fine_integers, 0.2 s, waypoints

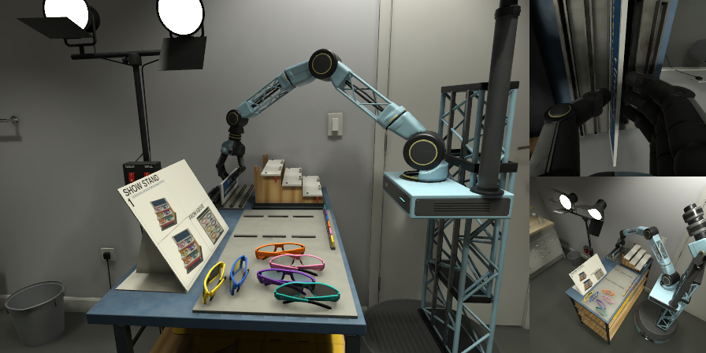R 855 -286 113, 19 0 -98, 98 -2 19, 19, tips 0 -22 176, 30 20 178, 0 20 178, -30 20 178. Base. Camera 527 1260 452, 10 -97 -22, -100 -9 -3
85510,-28561,11317,21431,20994,2029,1916,0,-2228,17565,3034,2014,17813,0,2018,17808,-3034,2026,17799,0,0,0

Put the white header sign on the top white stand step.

85522,-28567,8098,21422,20985,2034,2001,0,-2284,17582,3034,2018,17831,0,2022,17825,-3034,2066,17812,-5,0,-3
